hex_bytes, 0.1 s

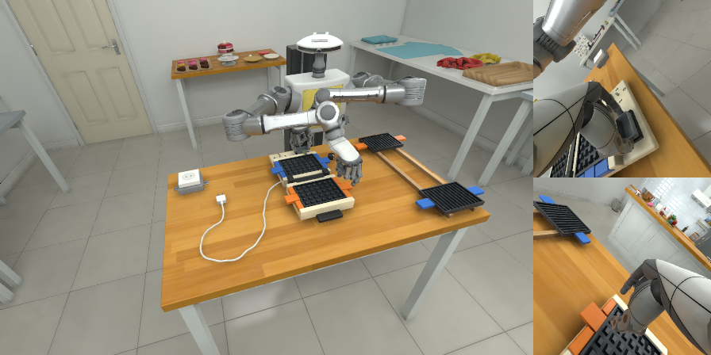R 248 568 718, 0 100 -1, 52 -1 -86, 29, tips 13 19 134, 17 82 135, 7 47 80, -11 43 71. L 125 626 1027, 6 97 -22, 95 1 31, 29, tips 13 -19 134, 17 -81 135, 7 -48 68, -11 -46 60. Base. Camera 1475, -3 61 79, 100 6 0

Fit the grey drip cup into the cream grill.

800800800800800800B878008008008008008008008008008008008008017FD7FB800800800DD0800800800800800800800800800800800800800800800
